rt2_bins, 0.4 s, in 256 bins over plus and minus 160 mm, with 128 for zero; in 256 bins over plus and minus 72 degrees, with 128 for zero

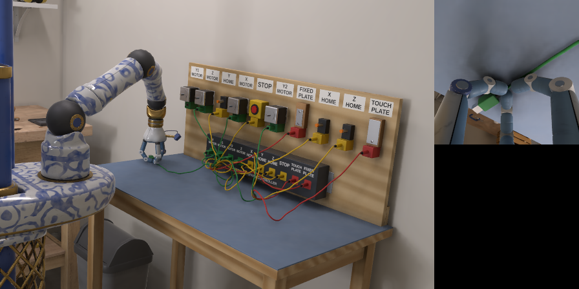R 564 252 -1, -1 -1 -100, -98 -18 1, 6, tips 0 -7 132, 14 8 130, -8 5 132. Base. Camera -685 -1463 582, 66 72 -23, 74 -66 7

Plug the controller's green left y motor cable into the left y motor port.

0 128 128 142 128 128 128 255 128 126 130 131 130 131 125 130 131 128 128 128
